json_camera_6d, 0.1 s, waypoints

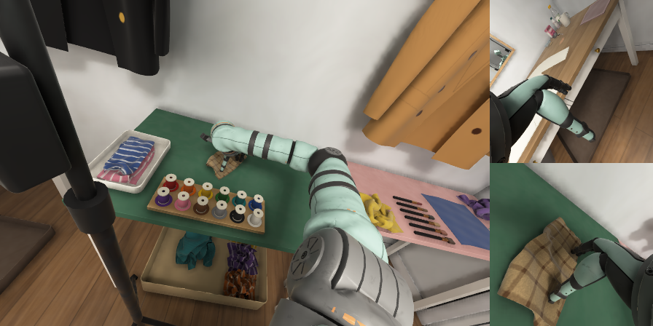R -55 5 740, -26 73 63, 60 -39 70, 81, tips 12 -8 104, 18 87 105, 4 94 104. L -607 113 139, -26 73 63, 86 47 -19, 81, tips 13 10 103, 18 -89 104, 3 -89 105. Base. Head -55 30. Camera 497, 26 -73 -63
{"right": {"position": [-0.055, 0.005, 0.740], "rotation": [-0.757, -0.562, 0.335, 0.600, -0.393, 0.697], "gripper": 0.081, "thumb": [0.012, -0.008, 0.104], "index": [0.018, 0.087, 0.105], "middle": [0.004, 0.094, 0.104]}, "left": {"position": [-0.607, 0.113, 0.139], "rotation": [0.440, -0.494, 0.750, 0.860, 0.472, -0.193], "gripper": 0.081, "thumb": [0.013, 0.010, 0.103], "index": [0.018, -0.089, 0.104], "middle": [0.003, -0.089, 0.105]}, "base": [0.000, 0.000, 0.000], "head": [-0.961, 0.522]}

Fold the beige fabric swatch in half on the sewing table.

{"right": {"position": [-0.057, 0.008, 0.740], "rotation": [-0.756, -0.563, 0.335, 0.600, -0.391, 0.698], "gripper": 0.048, "thumb": [0.014, 0.018, 0.107], "index": [0.017, 0.072, 0.108], "middle": [0.004, 0.081, 0.106]}, "left": {"position": [-0.607, 0.113, 0.140], "rotation": [0.430, -0.500, 0.752, 0.865, 0.467, -0.184], "gripper": 0.081, "thumb": [0.013, 0.010, 0.103], "index": [0.018, -0.089, 0.104], "middle": [0.003, -0.089, 0.105]}, "base": [0.000, 0.000, 0.000], "head": [-0.955, 0.523]}
